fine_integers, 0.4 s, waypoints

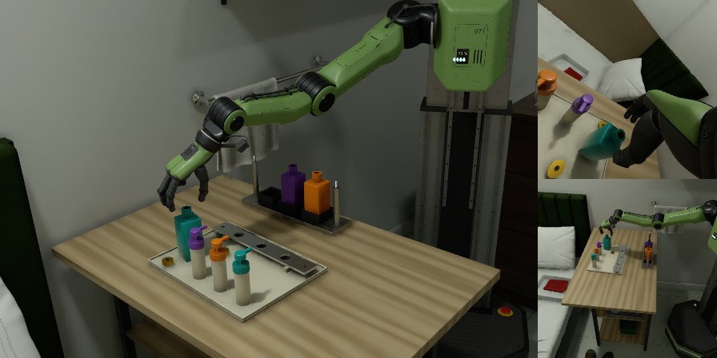R 634 -592 916, -10 -17 -98, 77 -64 3, 62, tips 15 8 124, 24 85 126, 6 85 126, -10 40 66. Base. Camera 1759 19 1505, -86 -31 -40, -32 95 -5
63366,-59231,91621,27355,12727,-2529,6219,1496,818,12438,2351,8536,12575,630,8538,12565,-1014,4025,6584,0,0,0

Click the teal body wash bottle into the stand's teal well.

63438,-59243,86644,27445,12788,-2245,6215,1494,841,12438,2354,8519,12575,630,8521,12563,-1016,3973,6622,2,0,-1
